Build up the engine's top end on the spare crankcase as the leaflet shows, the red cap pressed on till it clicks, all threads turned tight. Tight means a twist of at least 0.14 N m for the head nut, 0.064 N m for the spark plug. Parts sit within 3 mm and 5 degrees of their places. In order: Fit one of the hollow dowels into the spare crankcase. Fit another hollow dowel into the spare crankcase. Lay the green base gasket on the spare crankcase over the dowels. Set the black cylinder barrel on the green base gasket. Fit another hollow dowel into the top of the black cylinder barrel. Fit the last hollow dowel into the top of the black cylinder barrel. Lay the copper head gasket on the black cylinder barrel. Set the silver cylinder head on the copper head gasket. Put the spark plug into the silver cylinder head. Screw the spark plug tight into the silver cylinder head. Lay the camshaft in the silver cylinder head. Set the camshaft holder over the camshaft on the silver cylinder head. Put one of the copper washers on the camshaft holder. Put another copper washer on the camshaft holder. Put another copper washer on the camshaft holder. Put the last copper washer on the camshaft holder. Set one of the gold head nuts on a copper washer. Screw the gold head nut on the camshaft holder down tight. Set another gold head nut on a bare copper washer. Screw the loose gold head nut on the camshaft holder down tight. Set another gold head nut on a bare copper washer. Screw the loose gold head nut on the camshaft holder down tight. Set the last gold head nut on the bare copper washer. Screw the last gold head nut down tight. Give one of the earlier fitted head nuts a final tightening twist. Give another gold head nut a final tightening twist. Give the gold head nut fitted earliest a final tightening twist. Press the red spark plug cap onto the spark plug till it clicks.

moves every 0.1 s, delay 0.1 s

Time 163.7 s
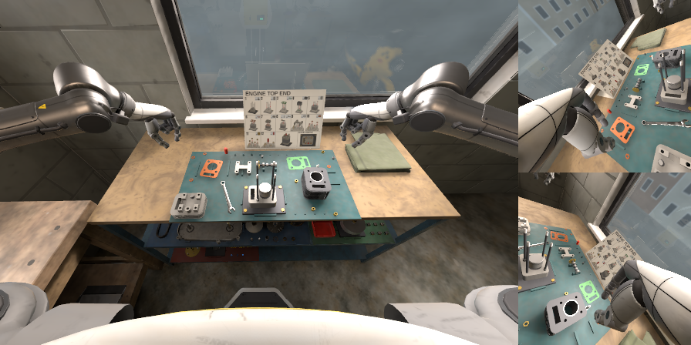C550 R572593363499600500443500582012t515531634i516571635m507547580r489544571e644552277 L426592363499600500442500418011t515469634i517430635m507453580r489456571e348545277 E500550

B500485499
hold
hold
hold
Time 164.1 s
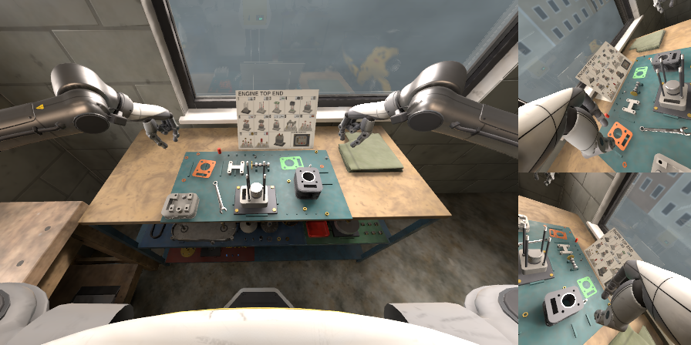C550 R572592363500600500443500582012t515531634i516571635m507547580r489544571e647552278 L426593363500600500443500418011t515469634i517430635m507453580r489456571e351545277 E500550

hold
hold
hold
hold
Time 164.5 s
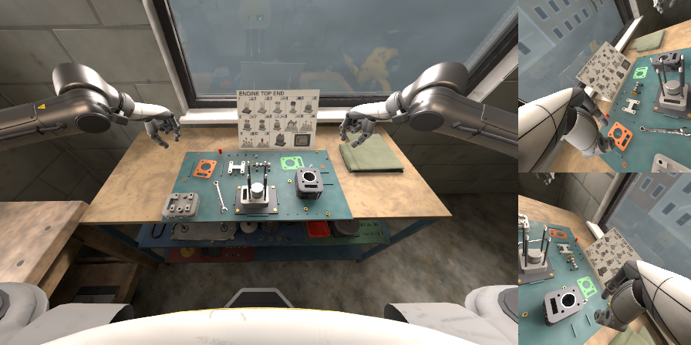C550 R573593363500600500443500582012t515531634i516571635m507547580r489544571e646552277 L426593363500600500442500418011t515469634i517430635m507453580r489456571e350545277 E500550

hold
hold
hold
Rt500499501i500501501
